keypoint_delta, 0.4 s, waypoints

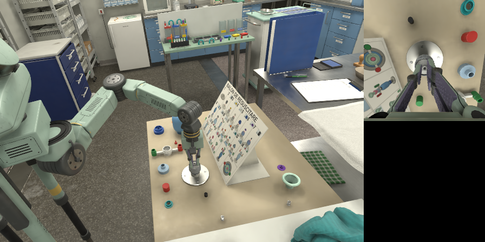R -13 685 687, 0 100 0, -100 0 1, 11. Base. Camera 767, -5 57 82, 100 10 0

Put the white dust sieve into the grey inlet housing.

R500500500516500500486500500
